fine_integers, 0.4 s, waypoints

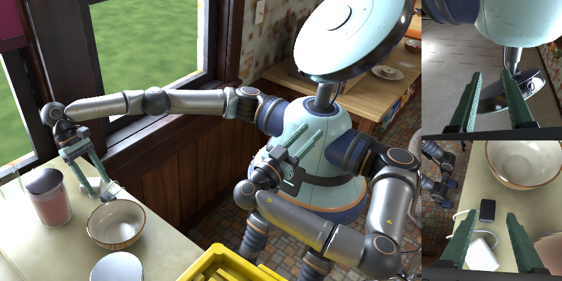R 527 -398 64, -4 59 -81, 100 7 1, 46. L 175 40 282, -93 12 33, -16 -98 -8, 32. Camera 877 298 792, -61 -50 -61, -65 76 3
52655,-39841,6371,-17859,-19161,-5919,4600,17463,4030,28179,-17184,440,24205,3172

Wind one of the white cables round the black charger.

51760,-39298,1243,-17972,-19092,-5959,4600,17462,4029,28180,-17202,464,24225,3172
